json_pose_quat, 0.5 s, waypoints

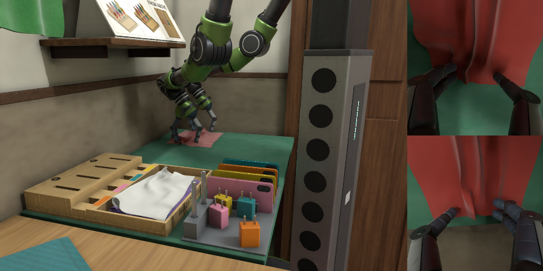R 504 -150 25, 0 0 -100, 94 34 0, 64, tips 0 -42 146, 12 40 146, -12 39 146. L 441 30 23, 0 0 -100, -94 -35 0, 65, tips 0 42 146, 12 -41 147, -12 -40 147. Base. Camera -388 947 350, 61 -75 -25, -78 -63 -1
{"right": {"position": [0.504, -0.150, 0.025], "rotation": [0.000, -0.572, -0.820, -0.001], "gripper": 0.064, "thumb": [0.000, -0.042, 0.146], "index": [0.012, 0.040, 0.146], "middle": [-0.012, 0.039, 0.146]}, "left": {"position": [0.441, 0.030, 0.023], "rotation": [0.001, -0.821, 0.571, 0.001], "gripper": 0.065, "thumb": [0.000, 0.042, 0.146], "index": [0.012, -0.041, 0.147], "middle": [-0.012, -0.040, 0.147]}, "base": [0.000, 0.000, 0.000]}

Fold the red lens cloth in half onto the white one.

{"right": {"position": [0.506, -0.151, 0.018], "rotation": [0.002, -0.573, -0.820, 0.004], "gripper": 0.066, "index": [0.012, 0.042, 0.146], "middle": [-0.012, 0.041, 0.147]}, "left": {"position": [0.442, 0.030, 0.018], "gripper": 0.066, "index": [0.012, -0.040, 0.147], "middle": [-0.012, -0.041, 0.147]}}
